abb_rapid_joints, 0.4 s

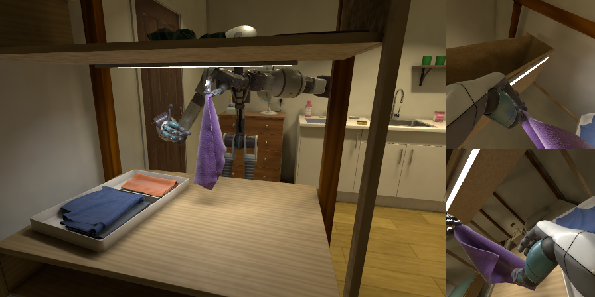R joints 25 27 -7 108 66 -45 51, 712 -136 1115, 19 95 -24, 98 -20 0, 44, tips 21 26 153, 30 90 154, 6 91 155. L joints 93 49 -82 106 13 -15 57, 800 24 1325, 70 -41 -58, -29 57 -77, 0, tips 21 -46 154, 31 -61 154, 6 -59 154. Torso joints 559. Base. Camera 1846 366 1383, -93 -25 -27, -26 97 0
T_ROB_R: MoveAbsJ [24.8,27.2,-7.5,108.2,66.4,-45.4,50.9], vmax, fine, tool0;
T_ROB_R: g_MoveTo 44.4;
T_ROB_R: Set_thumb [21.0,25.7,153.2];
T_ROB_R: Set_index [29.6,90.2,154.2];
T_ROB_R: Set_middle [5.9,90.8,154.6];
T_ROB_L: MoveAbsJ [92.8,48.5,-81.7,105.9,13.5,-15.3,56.5], vmax, fine, tool0;
T_ROB_L: g_MoveTo 0.0;
T_ROB_L: Set_thumb [20.9,-45.8,153.7];
T_ROB_L: Set_index [30.9,-61.1,154.5];
T_ROB_L: Set_middle [6.5,-59.4,153.5];
Set_torso [558.5];
Set_base [0.0,0.0,0.0];

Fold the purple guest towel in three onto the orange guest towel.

T_ROB_R: MoveAbsJ [38.9,27.7,-14.6,99.6,75.8,-54.8,42.6], vmax, fine, tool0;
T_ROB_R: Set_thumb [21.2,25.9,153.1];
T_ROB_R: Set_index [29.5,90.3,154.2];
T_ROB_R: Set_middle [5.9,90.9,154.6];
T_ROB_L: MoveAbsJ [92.8,48.6,-81.7,106.1,13.5,-15.3,56.5], vmax, fine, tool0;
T_ROB_L: Set_thumb [25.5,-79.9,139.1];
T_ROB_L: Set_index [27.8,-38.6,144.2];
T_ROB_L: Set_middle [6.7,-51.6,149.5];
Set_base [0.0,-0.1,0.0];
